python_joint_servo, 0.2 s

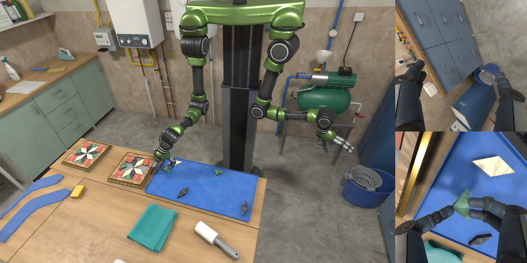R joints 7 -3 104 -27 -72 -135, 489 -315 902, 1 1 -100, -64 77 0, 23, tips 0 -20 129, 12 20 131, -12 20 131. L joints 74 -18 123 -12 -100 -15, 156 585 952, 17 68 -71, -48 -58 -66, 126, tips 0 75 145, 12 -74 147, -12 -74 147. Torso joints 728. Base. Camera 1182 211 1874, -70 -30 -65, -32 94 -9
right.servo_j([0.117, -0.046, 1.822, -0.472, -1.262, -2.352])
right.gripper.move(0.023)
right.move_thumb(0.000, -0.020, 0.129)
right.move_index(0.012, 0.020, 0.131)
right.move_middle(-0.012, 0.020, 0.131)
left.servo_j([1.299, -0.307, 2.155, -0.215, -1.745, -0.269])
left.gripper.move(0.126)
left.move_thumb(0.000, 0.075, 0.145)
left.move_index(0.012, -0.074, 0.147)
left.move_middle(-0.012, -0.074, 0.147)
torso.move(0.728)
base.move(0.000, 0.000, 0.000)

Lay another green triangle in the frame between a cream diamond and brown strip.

right.servo_j([0.265, 0.076, 1.685, -0.569, -1.343, -2.167])
right.gripper.move(0.008)
right.move_thumb(0.000, -0.012, 0.125)
right.move_index(0.012, 0.013, 0.128)
right.move_middle(-0.012, 0.013, 0.128)
